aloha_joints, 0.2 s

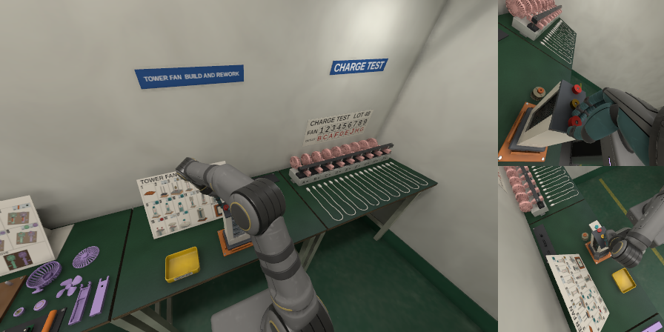R joints -11 29 13 83 -29 99 143, 453 57 253, 0 0 -100, -45 -89 0, 17, tips 12 23 105, 20 51 106, 5 53 105. Torso joints 570. Base. Camera 21 128 776, 75 -29 -60, -36 -93 0
[-0.187, 0.514, 0.222, 1.440, -0.512, 1.721, 2.502, 0.21, 0.012, 0.023, 0.105, 0.020, 0.051, 0.106, 0.005, 0.053, 0.105, 0.570, 0.000, 0.000, 0.000]

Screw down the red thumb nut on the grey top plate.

[-0.182, 0.431, 0.249, 1.556, -0.596, 1.608, 2.347, 0.25, 0.012, 0.021, 0.105, 0.020, 0.054, 0.106, 0.005, 0.056, 0.105, 0.570, 0.000, 0.000, 0.000]
